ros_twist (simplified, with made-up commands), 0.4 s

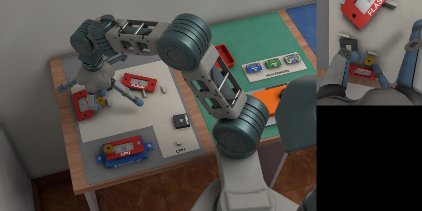R 591 -71 881, 0 0 -100, -38 92 0, 33, tips 0 -26 158, 124 0 138, 0 26 157, -124 0 138. Camera -20 461 1941, 35 -47 -81, -82 -58 -1

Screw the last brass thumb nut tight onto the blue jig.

twist: {linear: {x: 0.000, y: 0.000, z: -0.013}, angular: {x: 0.00, y: 0.00, z: 0.00}}
gripper: {position: 0.033}
thumb: {thumb_x: 0.000, thumb_y: 0.000, thumb_z: 0.000}
index: {index_x: 0.000, index_y: 0.000, index_z: 0.000}
middle: {middle_x: 0.000, middle_y: 0.000, middle_z: 0.000}
ring: {ring_x: 0.000, ring_y: 0.000, ring_z: 0.000}
